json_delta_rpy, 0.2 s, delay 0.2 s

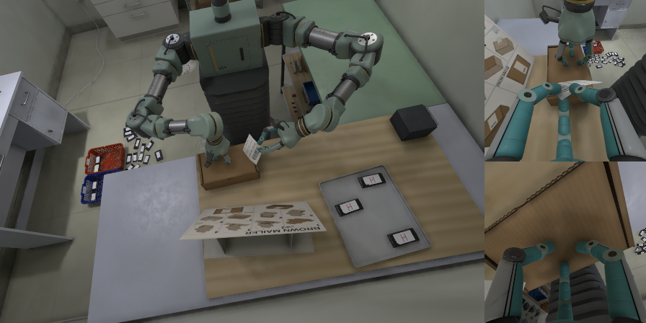R 485 -99 946, 0 -3 -100, -83 -56 1, 38, tips 0 -28 147, 24 14 146, -23 12 146. L 516 71 1038, -2 -84 -53, -87 -24 42, 15, tips 0 16 146, 13 -8 147, -11 -9 145. Base. Camera 924 43 1785, -43 -7 -90, 12 98 -13

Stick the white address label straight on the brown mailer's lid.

{"right": {"grip": 0.33, "middle": {"middle_x": -1.3, "middle_y": 1.2, "middle_z": -0.1}}, "left": {"grip": 0.11, "middle": {"middle_x": -1.1, "middle_y": 1.0, "middle_z": 0.0}}}
